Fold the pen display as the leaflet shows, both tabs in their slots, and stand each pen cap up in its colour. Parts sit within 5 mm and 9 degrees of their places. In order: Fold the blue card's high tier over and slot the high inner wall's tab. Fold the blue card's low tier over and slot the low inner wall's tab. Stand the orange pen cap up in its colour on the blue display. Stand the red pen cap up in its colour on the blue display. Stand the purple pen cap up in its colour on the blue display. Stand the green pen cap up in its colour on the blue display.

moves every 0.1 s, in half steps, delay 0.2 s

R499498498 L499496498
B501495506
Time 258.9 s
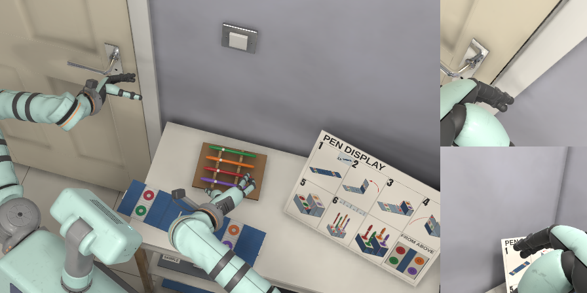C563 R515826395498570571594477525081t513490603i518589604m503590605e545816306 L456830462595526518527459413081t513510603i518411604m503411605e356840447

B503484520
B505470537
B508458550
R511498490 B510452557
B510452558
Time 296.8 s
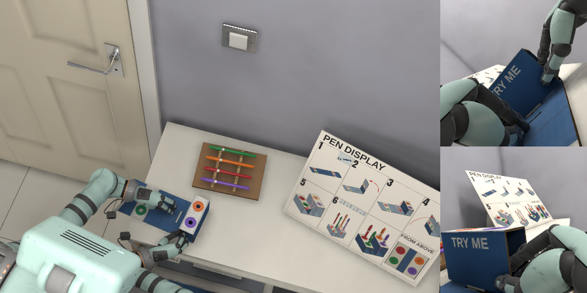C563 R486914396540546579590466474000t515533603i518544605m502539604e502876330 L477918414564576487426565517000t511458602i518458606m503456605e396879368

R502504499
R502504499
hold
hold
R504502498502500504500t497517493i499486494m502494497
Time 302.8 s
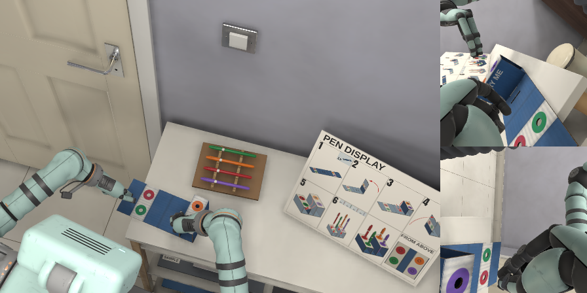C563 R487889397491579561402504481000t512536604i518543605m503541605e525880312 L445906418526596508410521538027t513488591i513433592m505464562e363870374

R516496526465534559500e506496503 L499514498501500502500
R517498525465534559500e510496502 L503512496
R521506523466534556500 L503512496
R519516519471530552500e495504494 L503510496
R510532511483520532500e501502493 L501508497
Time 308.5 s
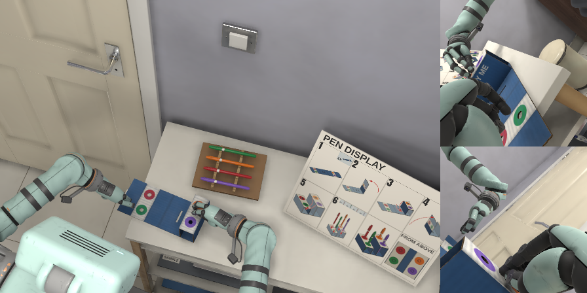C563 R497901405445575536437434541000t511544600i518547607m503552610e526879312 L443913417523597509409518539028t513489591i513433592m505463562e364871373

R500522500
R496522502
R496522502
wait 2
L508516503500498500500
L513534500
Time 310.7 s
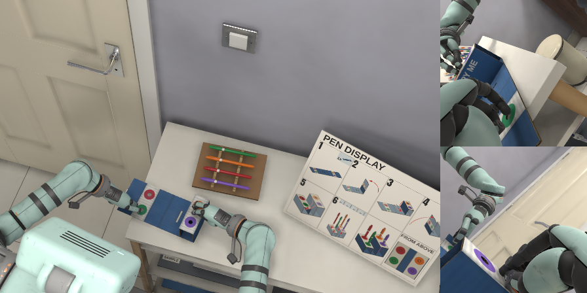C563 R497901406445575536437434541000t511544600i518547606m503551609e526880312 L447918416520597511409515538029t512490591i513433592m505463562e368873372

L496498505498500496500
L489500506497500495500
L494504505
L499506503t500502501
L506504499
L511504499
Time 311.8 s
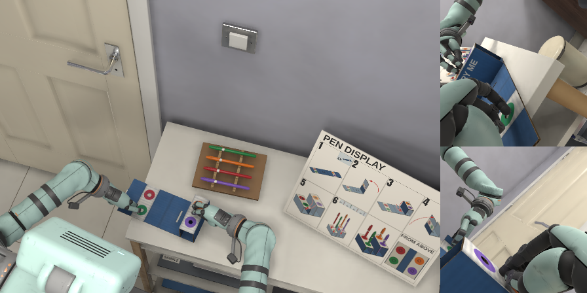C563 R497901406445575536437434541000t511544600i518547606m503551609e526879312 L447920416523597510409517538029t513490591i513433592m505463562e368874371

L509484500507500517500t499498499
L510480497508500519500t500498499
L512478496507500521500t499497499
L516476496508500523500
L520474494509500525500
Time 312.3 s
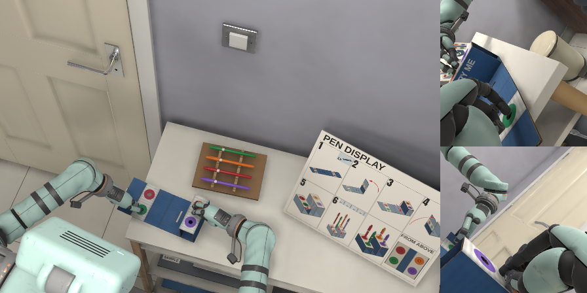C563 R497901406445575536437434541000t511544600i518547606m503551609e526879312 L447917416515598513408509538030t513491591i513433592m505463562e368873373

L525472491509500527500t499496498
L531474490509500527500
L535478489510500528500t499495498
L536480488512500528500e549492529
L536486488511500526500t498495498e554494526
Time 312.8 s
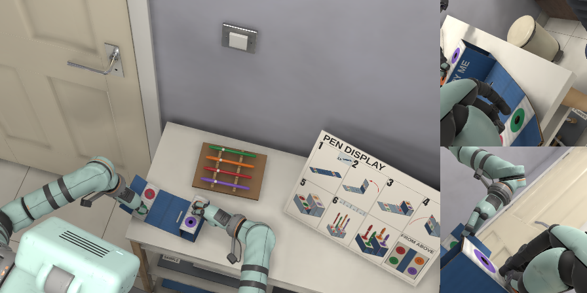C563 R497901406445575536437434541000t511544601i518546606m503551609e526879312 L450910415492597522409484538031t514491591i513433592m505463562e372869382

L536492488509500525500t498494497e555492523
L526498493505500518500
L511500499
L492494506499500498500
L472486512496500488500t499500499
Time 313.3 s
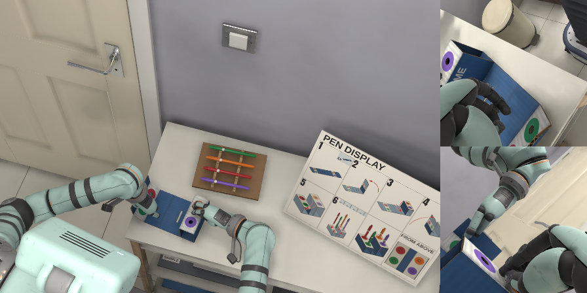C563 R497901406445575536437434541000t511544600i518546606m503551609e525879312 L458906412468589532416458534026t513487590i513433592m505463562e385866388

L450480517494502471500
L431476520494504454500t500502500
L423472520495504446500t501503501e390506431
L426474518496502450500t501504501e408504428
L455484512498502470500
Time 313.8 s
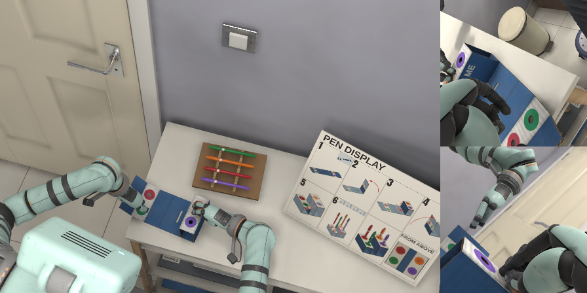C563 R497901406445575536437434541000t511544600i518546606m503551609e525879312 L448902414488595529410477537024t512485589i513433592m505463562e369866383

hold
L500500504
hold
L501500502
hold
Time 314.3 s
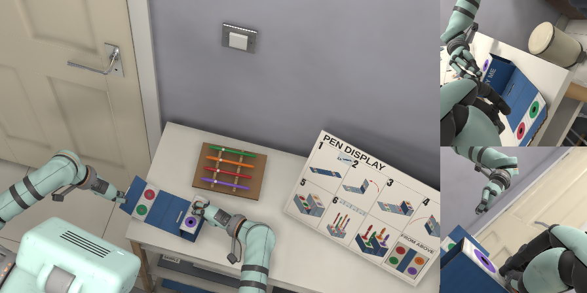C563 R497901406445575536437434541000t511544600i518546606m503551609e525879312 L439898417512595527408500539028t513489590i513433592m505463562e356866374

L502500504
L503502505
hold
hold
hold
Lt500500501i500499501
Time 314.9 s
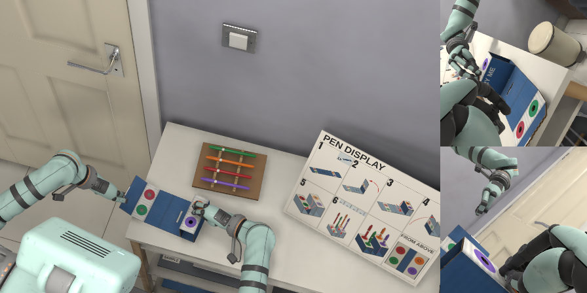C563 R497901406445575536437434541000t511544600i518546606m503551609e525879312 L439899417511596527408500539028t513489590i513433592m505463562e357866374

Lt501503506i500495507m500500509
Lt502510511i501487512m499492525
Lt500517512i502481510m498468539
Lt499518507i504483505m499455534
Lt500512502i504492501m500459518
Lt499505500m500473504
Lm500486500
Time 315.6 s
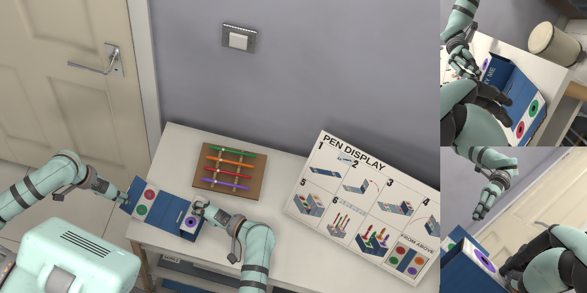C563 R497901406445575536437434541000t511544600i518546606m503551609e525879312 L439899417511596527408500539074t513507604i516411604m503430605e357866374

Lt499501499m500493499
Lt500501500
hold
hold
L501502502495498487500t500493501i500505501m500503500
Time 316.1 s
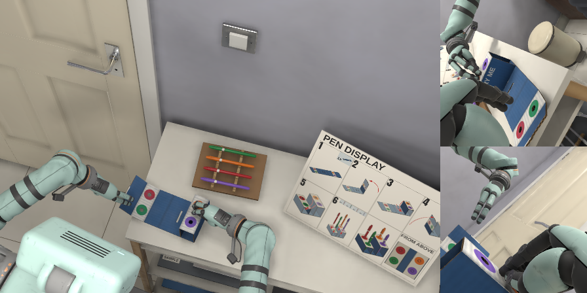C563 R497901406445575536437434541000t511544600i518546606m503551609e525879312 L439899417511596527408500539081t513510603i518411604m504410605e357866374

L499506503490498472500t500487501i500511501m500508500
L499508503490498467500t500484501i500515501m500513500
L501508502490498467500t500487500i500512500m500512500
L501508502490500469500t500487500i500512500m500512500
L500510500490500469500t500486500i500512500m500512500
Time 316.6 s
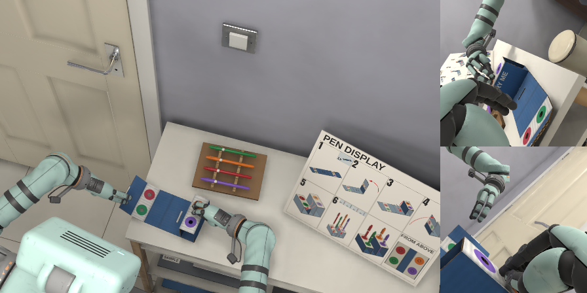C563 R497901406445575536437434541000t511544600i518546606m503551609e525879312 L439900417530593521409521537063t513497604i517424605m504420605e356869369

L498510501488498468500t500486500i500512500m500512500
L499508503488498468500t500489500i500512500m500512500
L501508502490498469500t500497500i500505500m500512500
L501510502490498469500t500498500i500505500m500505500
L501510502490498469500t500498500m500504500
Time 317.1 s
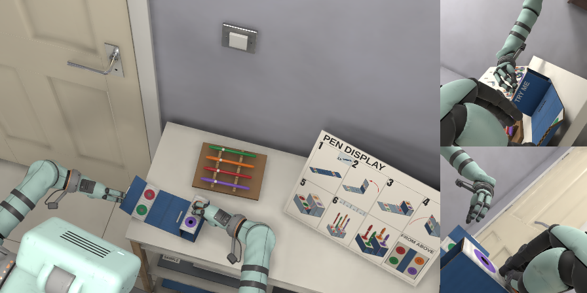C563 R497901406445575536437434541000t511544600i518546606m503551609e525879312 L439902416557581512421552532027t513479605i517441605m504438605e358873361

L503512501490498472500t500496499i500504499m500500499
L506524499493500483500t500499500i500501500m500502500
L509532500t500497499i500503499
L511530499t500492498i500506499m500503500
L510524497498500501500t500499500i500501500m499500500
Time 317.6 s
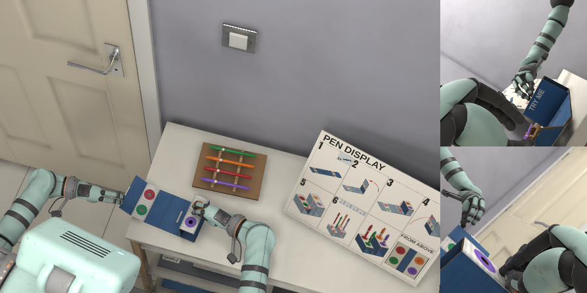C563 R497901406445575536437434541000t511544600i518546606m503551609e525879312 L440907416575566507435571527020t513477604i517445605m504443605e365877358

L512516496t500502501i500497501
L514508497m500499500
L516502496
L514500497
L509498500t500501500
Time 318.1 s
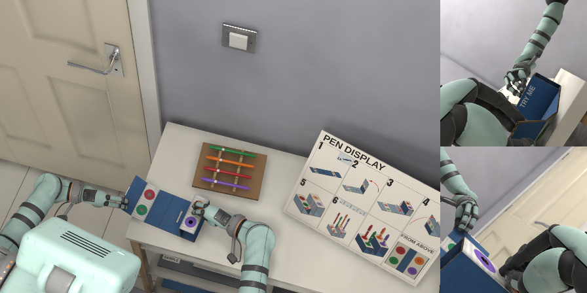C563 R497901406445575536437434541000t511544600i518546606m503551609e525879312 L443912415575566507435571526019t513476604i517445605m503444605e369879358

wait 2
L501500502
Lt500497500i500503500m500502500
Lt500495500i500506500m500504500
Lm500504500
Lt500496500i500506500m500505500
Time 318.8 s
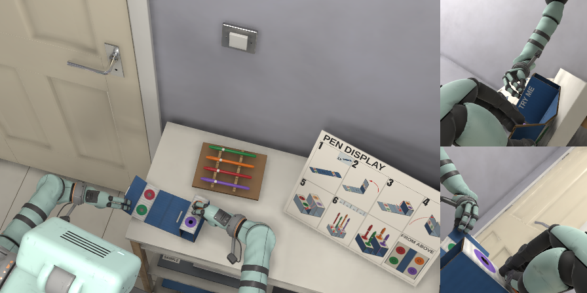C563 R497901406445575536437434541000t511544600i518546606m503551609e525879312 L445912414575566507435571526018t513476604i517446606m504445605e369879357

Lt500496500i500506500m500505500
Lt500496500i500506500m500505500
Lt500496500i500506499m500505500
Lt500495500m500505500
Lt499500500i500502500m500505500
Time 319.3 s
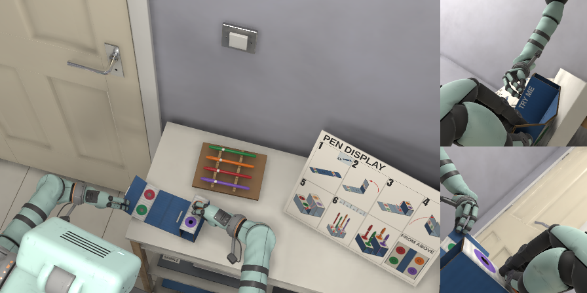C563 R497901406445575536437434541000t511544600i518546606m503551609e525879312 L445912414575566507435571526004t513469605i518455606m504452605e369879357

Lt500495498i500505498m500501499
Lt501485494i499511495m500503498
Lt503475488i498517492m500505496
Lt503474487i498518491m500506496
hold
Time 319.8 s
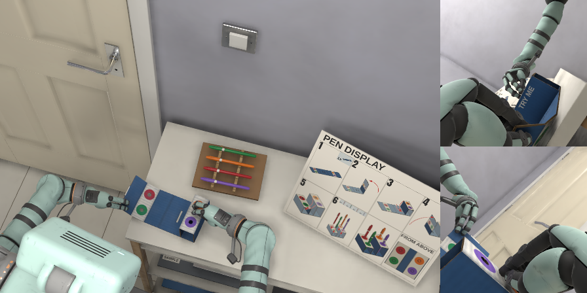C563 R497901406445575536437434541000t511544600i518546606m503551609e525879312 L445912414575566507435571526000t513468604i518457605m503456605e369879357

Lm501506497
hold
hold
L506492499510498519500
L513484495521498541500
L517482493526496545500e476492492
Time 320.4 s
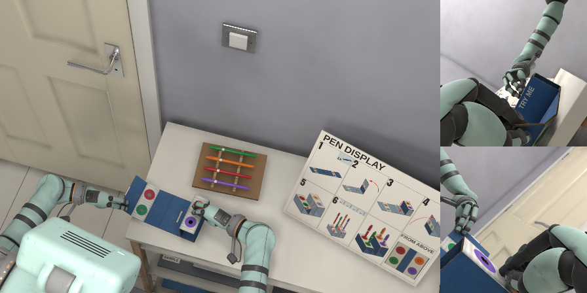C563 R497901406445575536437434541000t511544600i518546606m503551609e525879312 L445912414575566507435571526000t513466604i518457606m504456604e369879357

L517482493527496542500e482494496
L519484492527496542500e488494504
L520486492528496542500e497496508
L522486491530498541500e509502509
L524488490532500540500e522508507
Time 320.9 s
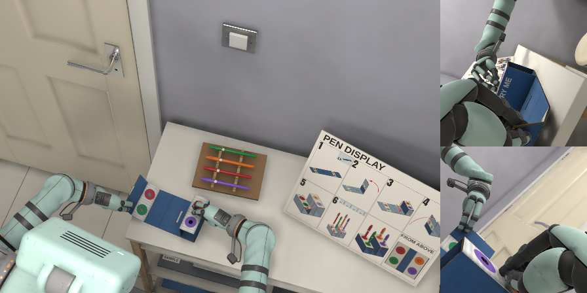C563 R497901406445575536437434541000t511544600i518546606m503551609e525879312 L448908413543586527412532536000t513467604i518457606m504457604e364877356

L526492489532500540500e531512504
L524498490532500540500e539512502
L522504491534504539500e543512500
L522508491533506541500
L520512492533506541500
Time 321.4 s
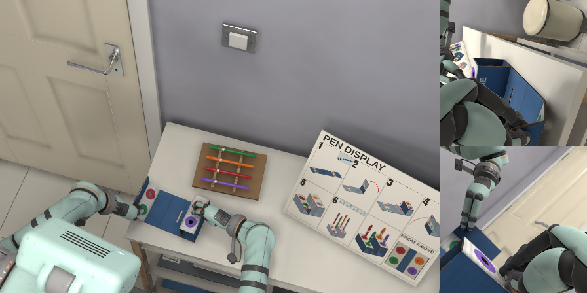C563 R497901406445575536437434541000t511544600i518546606m503551609e525879312 L453905411510583555408487537000t513467604i518457605m504457604e370879358

L517514493532508540500m500504498
L515516494530510541500
L512520496530512541500
L508526498530514541500
L506530499530516541500
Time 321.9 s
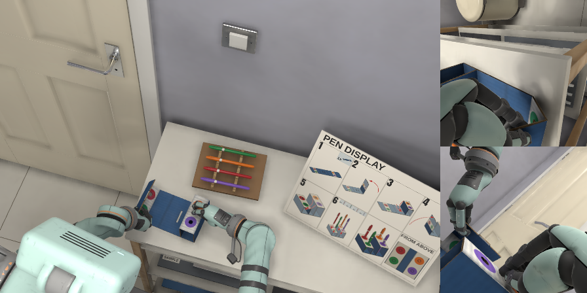C563 R497901406445575536437434541000t511544600i518546606m503551609e525879312 L456907409488564576421447532000t513467604i518458605m504457604e381882358

L505526497529518539500
L506516499527522535500
L510498497528528533500
L515482494527534531500
L517476493523534531500
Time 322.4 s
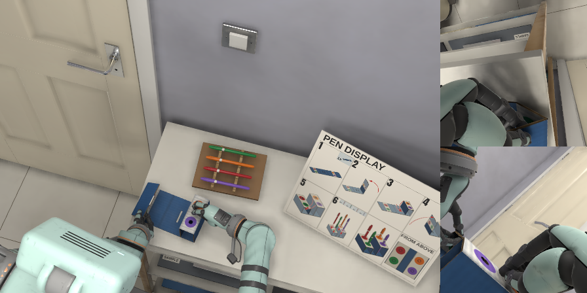C563 R497901406445575536437434541000t511544600i518546606m503551609e525879312 L458911408484529594453414518000t513467604i518458605m503456605e386881361

L520480494520532535500
L521482493520528539500t504474487i498517491
L524486494520526542500
L526490493519524544500
L524492494517522545500
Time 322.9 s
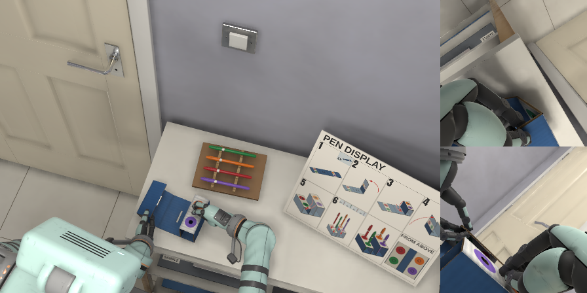C563 R497901406445575536437434541000t511544600i518546606m503551609e525879312 L463905406508504600486401506000t513467604i518458605m503456605e388880366

L522496495515522546500
L522498495512522545500
L519502497511522546500
L519504497509522547500
L519506497509520547500
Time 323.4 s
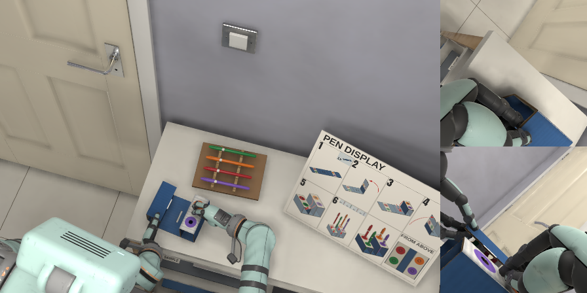C563 R497901406445575536437434541000t511544600i518546606m503551609e525879312 L470903403529496596527404488000t514467604i518457605m504457604e396879368

L517508498507520548500
L517508498505518549500
L515508499507516548500
L513508500507514548500
L512508501505512549500
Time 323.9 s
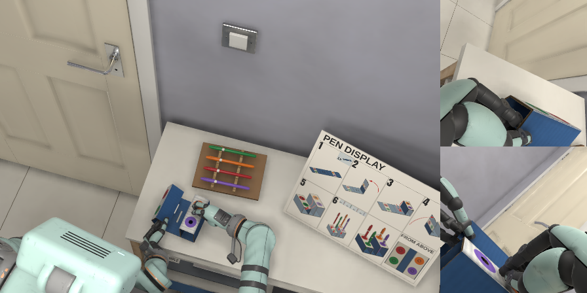C563 R497901406445575536437434541000t511544600i518546606m503551609e525879312 L475904401546506588563427472000t514467604i518458605m504457604e402878370

L512510501505512549500
L512512501506510551500
L510512502504508550500e531494499
L506516503501508549500
L503524505499506550500
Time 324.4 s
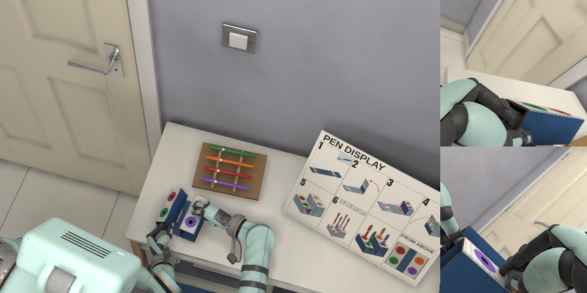C563 R497901406445575536437434541000t511544600i518546606m503551609e525879312 L478907399549523584585466459000t514467604i518457605m504457604e410877368

L499528507496504547500
L499520507495502530500
hold
L498502505
Lt501474487m500503498
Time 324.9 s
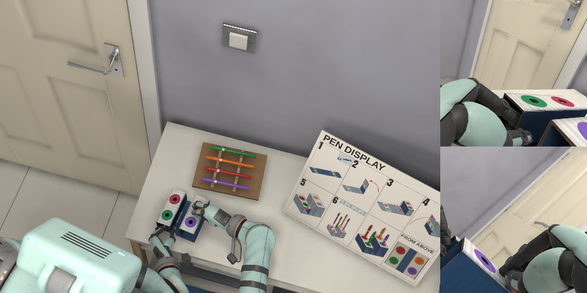C563 R497901406445575536437434541000t511544600i518546606m503551609e525880312 L479913399540541582589502455000t514467604i518457605m504457604e416876367

hold
L500502504
L502504504
L504504503
L502504504
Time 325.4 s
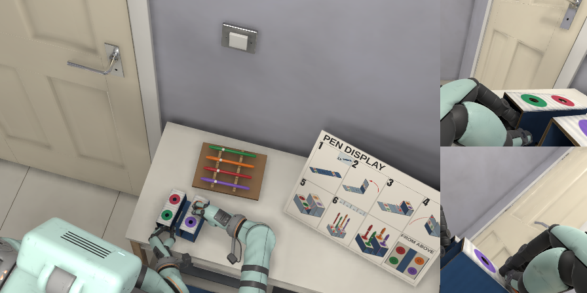C563 R497901406445575536437434541000t511544600i518546606m503551609e525880312 L479914399540542582589503455000t514467604i518457605m503457604e416876367

L500504504
L500504504
L502506504
L502506504
L500506504
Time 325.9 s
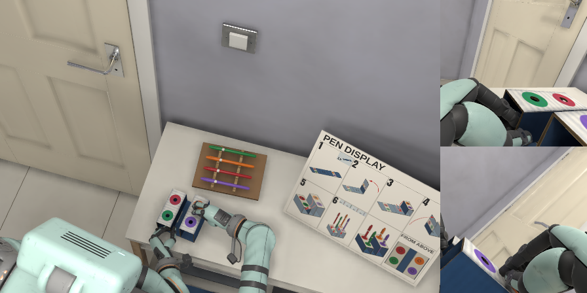C563 R497901406445575536437434541000t511544600i518546606m503551609e525880312 L479915399540542582589503455000t514467604i518457605m503457604e416876367

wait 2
Lt500487495i499510496m500502500
L498504505t500501500i500501500m500501500
L496504502i500499500m500499500
R498522501 L495502498t500501500i500498500m500497500
R498518501 L492500489t500501499i500498499m500496500
